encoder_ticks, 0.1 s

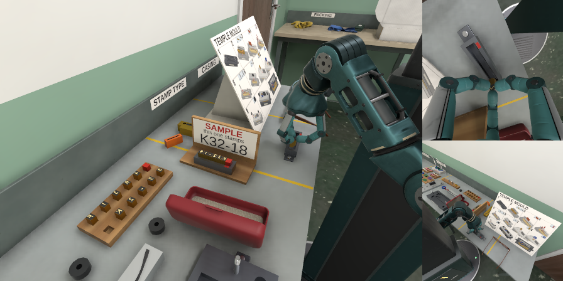R joints 104 -11 139 -14 -91 -158, 0 -247 40, 5 -1 -100, 64 77 3, 11, tips 0 -14 137, 11 7 135, -12 7 136. Torso joints 668. Base. Camera 497 -52 395, -57 -57 -59, -71 71 0
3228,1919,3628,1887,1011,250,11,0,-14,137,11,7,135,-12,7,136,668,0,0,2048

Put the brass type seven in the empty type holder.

3210,1886,3641,1860,1059,281,0,0,-9,134,4,3,130,-5,1,130,668,0,0,2048
